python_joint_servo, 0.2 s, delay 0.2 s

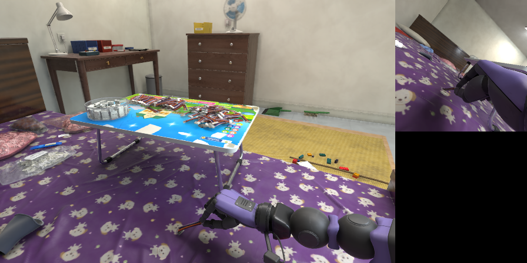R joints 43 -26 103 -17 2 -1, 350 -190 68, 62 -28 -74, 64 -36 68, 0, tips 17 43 123, 19 53 120, 7 33 71, -8 29 64, -17 31 56. Torso joints 17. Base. Camera 351 241 494, 4 -92 -40, -100 -4 -1
arm.servo_j([0.756, -0.459, 1.804, -0.290, 0.035, -0.025])
arm.gripper.move(0.000)
arm.move_thumb(0.017, 0.043, 0.123)
arm.move_index(0.019, 0.053, 0.120)
arm.move_middle(0.007, 0.033, 0.071)
arm.move_ring(-0.008, 0.029, 0.064)
arm.move_little(-0.017, 0.031, 0.056)
torso.move(0.017)
base.move(0.000, 0.000, 0.000)

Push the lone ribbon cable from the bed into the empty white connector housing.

arm.servo_j([0.753, -0.470, 1.814, -0.286, 0.037, -0.025])
arm.move_thumb(0.024, 0.067, 0.111)
arm.move_index(0.020, 0.035, 0.112)
arm.move_ring(-0.008, 0.029, 0.062)
arm.move_little(-0.016, 0.031, 0.057)
